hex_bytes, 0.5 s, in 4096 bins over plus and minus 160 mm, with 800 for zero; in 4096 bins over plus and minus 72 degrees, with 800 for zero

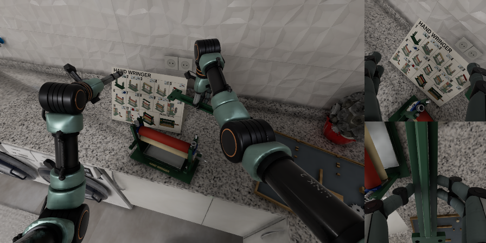R 79 496 529, 0 100 0, 54 0 84, 30, tips 0 -23 144, 12 24 146, -12 24 146. L -287 373 499, -7 49 87, 87 -40 29, 126, tips 0 75 145, 12 -74 147, -12 -74 147. Base. Head 0 49. Camera 757, 0 75 66, 100 0 0

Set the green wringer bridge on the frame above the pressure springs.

7F3833814803801800E0F8008008008008008008008008007F18308158037FF80400080080080080080080080080080062793C852800800
